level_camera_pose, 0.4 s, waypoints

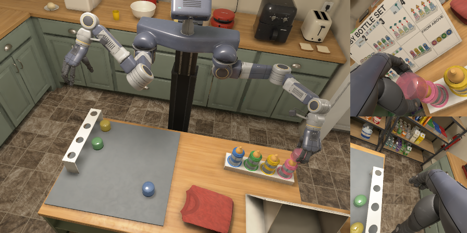R -369 708 876, 0 100 0, -58 0 -82, 96, tips 15 -12 123, 21 106 124, 4 106 125, -13 107 122, -28 104 102. L 631 914 648, 0 100 0, 18 0 98, 47, tips 14 -16 124, 23 -78 126, 6 -78 125, -10 -43 56, -22 -41 51. Base. Camera 1113, 5 73 68, 100 -7 0
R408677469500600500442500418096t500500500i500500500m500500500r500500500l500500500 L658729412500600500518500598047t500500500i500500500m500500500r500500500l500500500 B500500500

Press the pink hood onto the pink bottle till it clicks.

R407677469500600500442500418096 L657731412501600504517496598033t501480496i499510498m500510498
